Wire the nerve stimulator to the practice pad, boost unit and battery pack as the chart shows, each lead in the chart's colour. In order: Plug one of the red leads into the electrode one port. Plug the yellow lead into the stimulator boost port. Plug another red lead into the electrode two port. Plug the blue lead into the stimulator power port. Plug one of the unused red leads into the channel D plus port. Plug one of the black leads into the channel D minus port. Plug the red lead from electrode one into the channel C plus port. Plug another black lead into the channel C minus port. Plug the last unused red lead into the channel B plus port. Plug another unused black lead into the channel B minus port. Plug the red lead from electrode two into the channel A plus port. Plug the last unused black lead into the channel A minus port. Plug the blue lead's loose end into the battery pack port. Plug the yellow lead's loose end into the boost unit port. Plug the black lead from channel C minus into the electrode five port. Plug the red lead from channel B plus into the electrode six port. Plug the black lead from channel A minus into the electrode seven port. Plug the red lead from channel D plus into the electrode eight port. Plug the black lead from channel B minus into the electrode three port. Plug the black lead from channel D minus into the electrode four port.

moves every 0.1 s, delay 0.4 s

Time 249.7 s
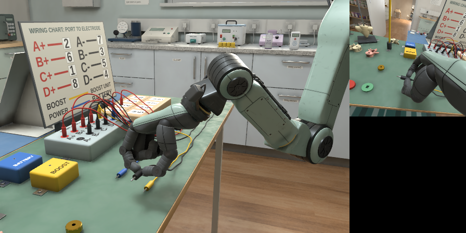C518 R482566391477594476413491549000t523542628i525566630m508554576r487552567e583573430

R475485526526488499500
R476491525527488499500t501511495i501490495
R475497526527488499500
R474501529526488500500
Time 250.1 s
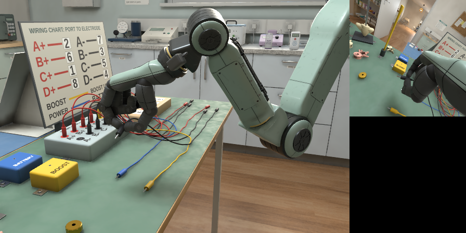C518 R471552404480597509406478526000t523542628i526566630m508554576r487552567e567566424

R473503531526488500500
R473505531526488500500
R472506531526487500500
R472507533527487500500
